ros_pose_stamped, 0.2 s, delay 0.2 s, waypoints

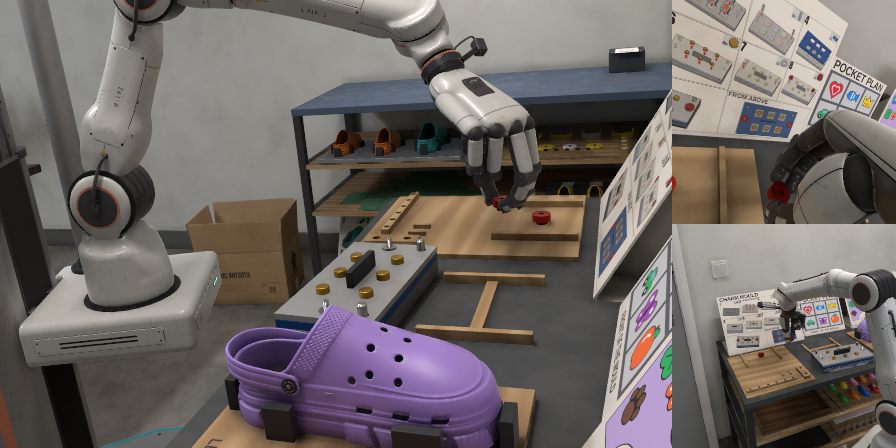R 692 -162 897, 1 1 -100, 56 -83 0, 19, tips 22 48 176, 34 89 178, 8 87 177, -14 58 81, -31 58 74. Base. Camera 481 -1199 1224, -3 95 -31, 99 0 -11
pose: {position: {x: 0.6917, y: -0.1620, z: 0.8970}, orientation: {x: -0.956, y: -0.293, z: -0.008, w: 0.001}}
gripper: {position: 0.0192}
thumb: {thumb_x: 0.0220, thumb_y: 0.0478, thumb_z: 0.1755}
index: {index_x: 0.0337, index_y: 0.0891, index_z: 0.1778}
middle: {middle_x: 0.0084, middle_y: 0.0874, middle_z: 0.1768}
ring: {ring_x: -0.0142, ring_y: 0.0580, ring_z: 0.0814}
little: {little_x: -0.0306, little_y: 0.0583, little_z: 0.0738}
base: {forward: 0.0000, left: 0.0000, turn_left: 0.000}

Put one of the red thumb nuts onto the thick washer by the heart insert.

pose: {position: {x: 0.6583, y: -0.1681, z: 0.8929}, orientation: {x: -0.985, y: -0.172, z: -0.001, w: 0.003}}
gripper: {position: 0.0041}
thumb: {thumb_x: 0.0240, thumb_y: 0.0725, thumb_z: 0.1666}
index: {index_x: 0.0318, index_y: 0.0762, index_z: 0.1728}
middle: {middle_x: 0.0084, middle_y: 0.0750, middle_z: 0.1717}
ring: {ring_x: -0.0142, ring_y: 0.0598, ring_z: 0.0800}
little: {little_x: -0.0302, little_y: 0.0586, little_z: 0.0727}
base: {forward: 0.0000, left: -0.0002, turn_left: 0.000}
